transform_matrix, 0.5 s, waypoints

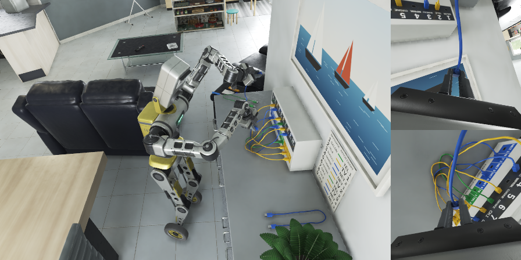R 516 108 1142, 33 29 -90, 29 87 39, 15. L 492 266 1395, 53 77 -36, -58 64 51, 15. Base. Camera 639 -968 2114, -31 67 -67, 94 33 -10
right matrix: -0.895 0.295 0.335 0.516 0.395 0.873 0.287 0.108 -0.208 0.389 -0.898 1.142; gripper: 0.015
left matrix: -0.616 -0.580 0.532 0.492 0.064 0.637 0.768 0.266 -0.785 0.508 -0.356 1.395; gripper: 0.015
base: 0.000 0.000 0.000

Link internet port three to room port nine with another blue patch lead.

right matrix: -0.820 -0.150 0.552 0.542 -0.024 0.973 0.228 0.059 -0.571 0.174 -0.802 1.165; gripper: 0.000
left matrix: -0.632 -0.470 0.616 0.478 -0.105 0.840 0.533 0.264 -0.767 0.272 -0.580 1.267; gripper: 0.000
